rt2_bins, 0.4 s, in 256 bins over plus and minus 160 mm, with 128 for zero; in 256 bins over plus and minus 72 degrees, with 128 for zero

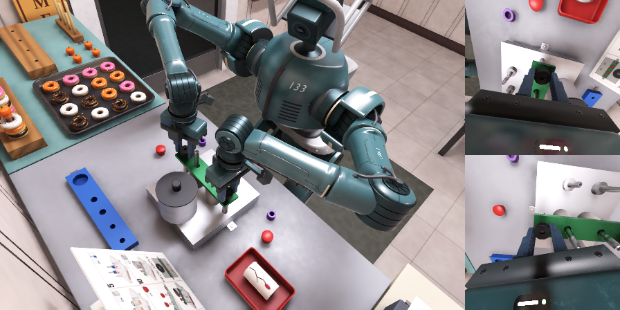R 423 -39 135, 0 0 -100, -35 94 0, 30. L 418 137 136, 0 1 -100, 100 5 0, 31. Base. Camera 716 426 771, -46 -45 -76, -76 64 8

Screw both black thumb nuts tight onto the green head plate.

0 128 128 127 128 128 43 206 128 128 128 128 128 43 206 128 128 128
